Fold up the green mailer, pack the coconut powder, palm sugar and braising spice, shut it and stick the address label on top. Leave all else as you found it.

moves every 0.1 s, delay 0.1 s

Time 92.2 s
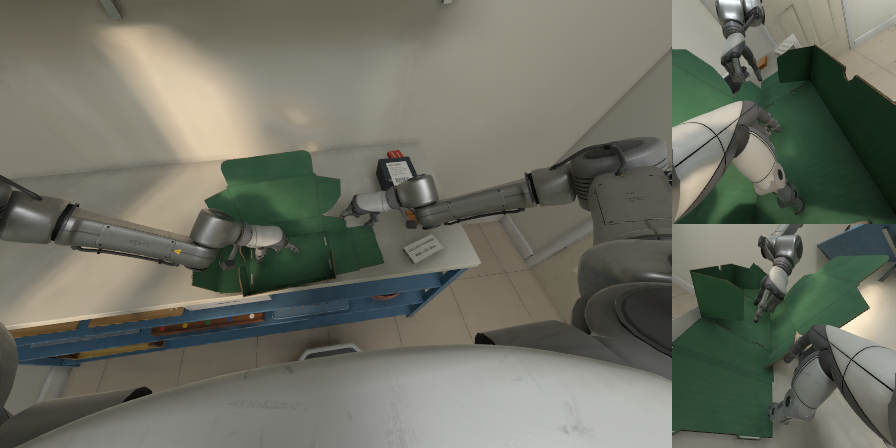C556 R515660356472595510405471508046t512508633i516593634m506547580r489544572e619573319 L456667331501600500407501462073t509511633i516390635m506453580r489456572e370561296 E492556

R487498468513510498500 Lt502487503
R482498471512510498500
R476499475511510498500
R473499480510510498500i500500499e481546479
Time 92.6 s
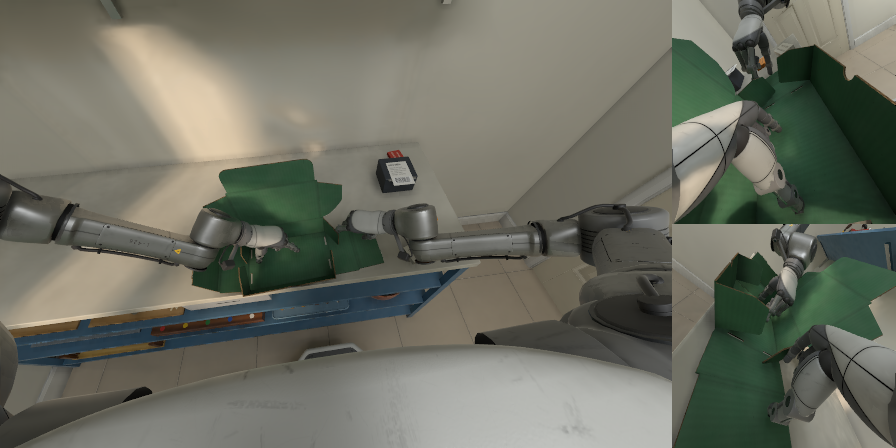C556 R511659345477593530406471517046t512508633i517593635m506547580r489544572e625593302 L455667331501600500407501462073t509510633i516390635m506453580r489456572e370561296 E492556

R470499487510510498500i500501499e474541488
R468498494510510498500
R468500500509509498500 Lt502487504
R469501506508508498500
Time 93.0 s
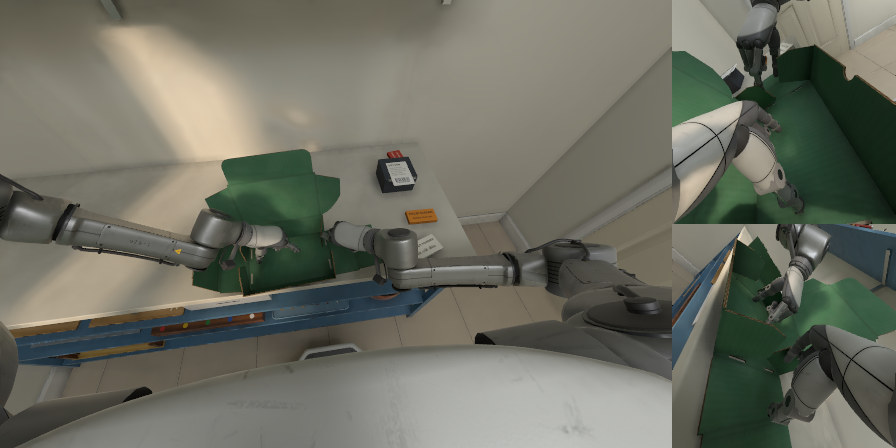C556 R500659340485588545408471527046t512508633i517593634m506547580r489544572e616610296 L455667331501600500407501462073t509510633i516390635m506453580r489456572e370561296 E492556

R471504511506508498500
R475506515504507498500
R480508518503506499500
R484509519502504499500
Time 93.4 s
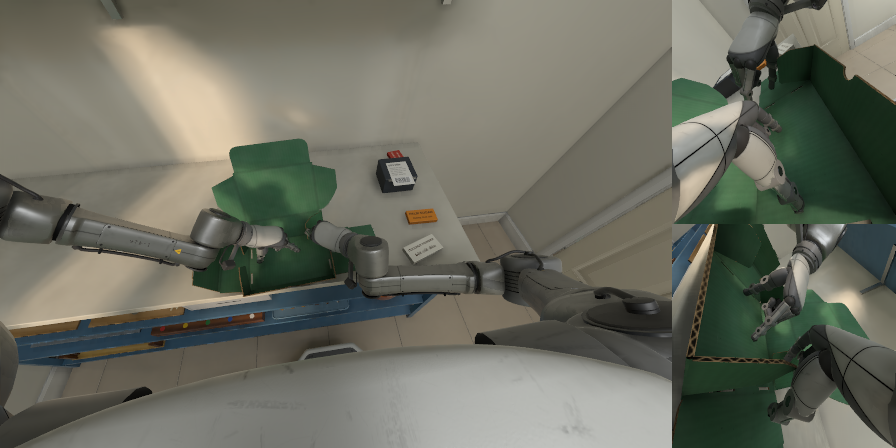C556 R489660344494584554411471534046t512508633i517593634m506547580r489544572e601621296 L455667331501600501407501462072t509510633i516390635m506453580r489456572e370561296 E492556

R490507513
Ri499501501
hold
hold
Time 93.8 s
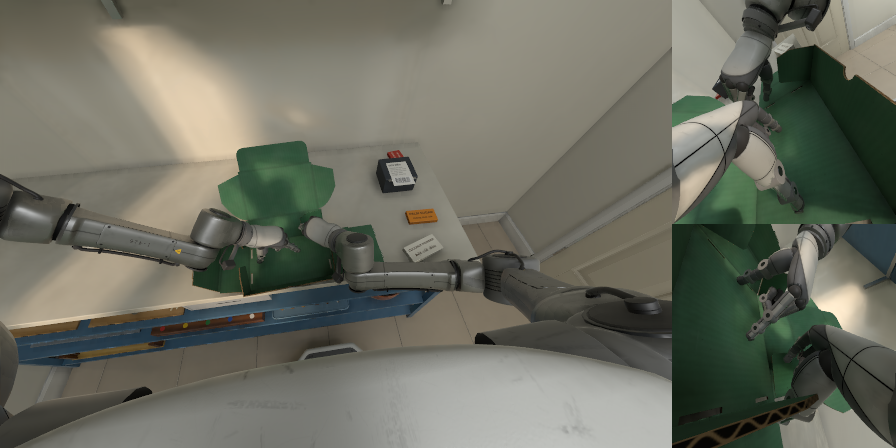C556 R485663350496583556412471537046t512508633i517594634m506547580r489544572e595624297 L456667331501600500407501462072t509509633i517390635m506453580r489456572e370561296 E492556

hold
Lt502488503
hold
Ri500501499 Lt502489503
hold
Ri500500499
R501498499e502498503
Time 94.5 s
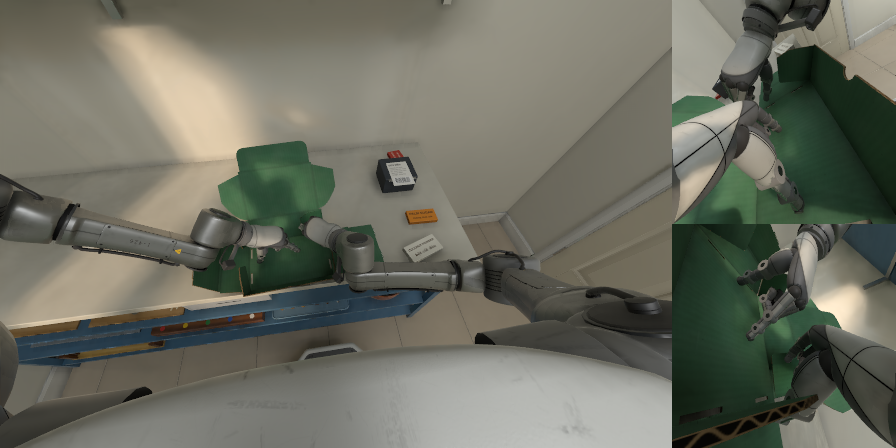C556 R485663350496583556412471537047t512508633i516594634m506547580r489544572e595624297 L456667331501600500407501462072t509510633i516390635m506453580r489456572e370561296 E492556

R507487492500499501500e511492504
R514476485499496501500e522485505
R521471483497494501500
R526472485496492501500i500500501 Lt501489503
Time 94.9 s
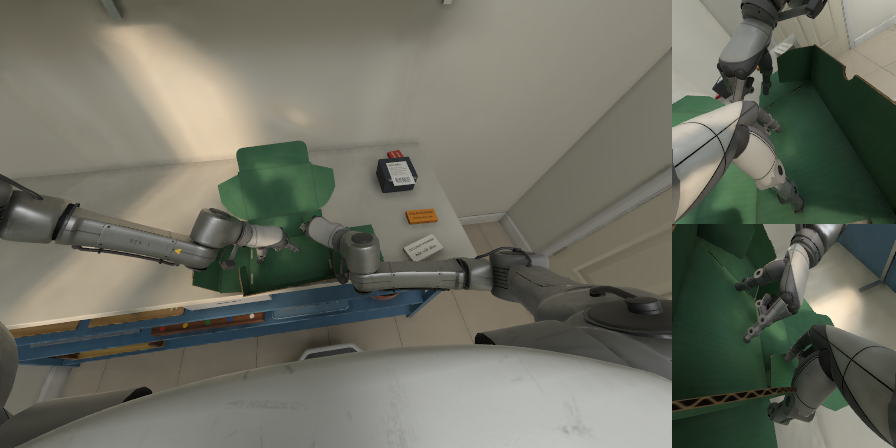C556 R488657347494583555411470535046t512508633i516594634m506547580r489544572e600621298 L456667331501600500407501462072t509510633i517390635m506453580r489456572e370561296 E492556

R531476489493491502500
R532480492492490502500
R521487495494494502500 Lt501490502
hold
